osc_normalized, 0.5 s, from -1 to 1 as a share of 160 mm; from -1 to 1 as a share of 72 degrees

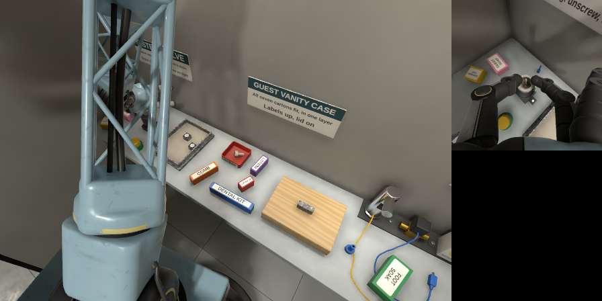R 618 461 166, 63 41 -66, 55 -84 1, 16, tips 0 -21 175, 30 123 159, 0 18 178, -30 120 161. Camera 102 -169 745, 55 29 -78, 41 -91 -5

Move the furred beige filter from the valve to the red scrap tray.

[0.008, 0.013, -0.014, 0.000, 0.000, 0.000, 0.88, 0.000, 0.011, -0.004, 0.000, -0.010, 0.007, 0.000, -0.023, -0.007, 0.000, 0.012, -0.009]
